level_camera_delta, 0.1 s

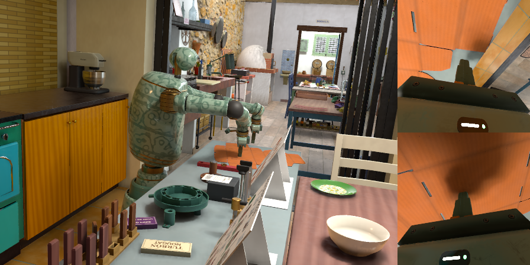R 276 577 2163, 1 98 21, 4 -21 98, 0. L 384 554 2421, -1 99 14, 3 -13 99, 0. Base. Camera 1372, 1 21 98, 100 -7 0

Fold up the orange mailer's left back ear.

R501510499499500500500 L511525495500500499500 B500500500
